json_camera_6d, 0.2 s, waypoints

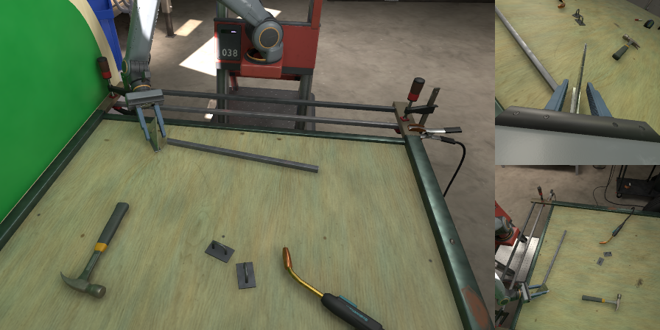R -330 -107 1197, 32 94 -15, -87 23 -43, 46. Camera 793, 0 -73 -68
{"arm": {"position": [-0.330, -0.107, 1.197], "rotation": [0.367, -0.268, -0.891, -0.875, 0.227, -0.428], "gripper": 0.046}}

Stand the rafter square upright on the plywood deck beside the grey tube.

{"arm": {"position": [-0.330, -0.107, 1.197], "rotation": [0.368, -0.269, -0.890, -0.874, 0.227, -0.430], "gripper": 0.006}}
